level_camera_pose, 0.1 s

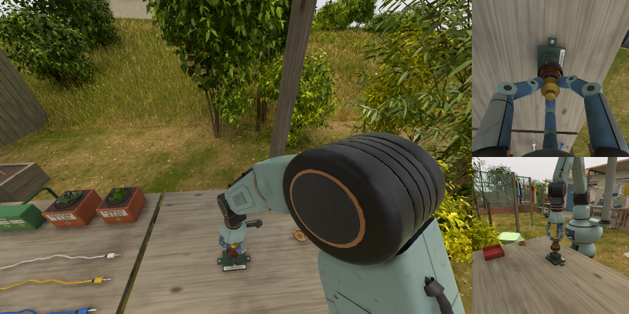R -8 634 303, 0 100 0, -35 0 -94, 25, tips 0 -20 146, 18 10 146, -18 10 146. Base. Camera 1576, 0 59 81, 100 0 0
R498658326500600500465500406025t500500500i500500500m500500500 B500500500

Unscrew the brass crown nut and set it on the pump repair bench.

R498658326500600500510500401010t500513494i485491492m516491491
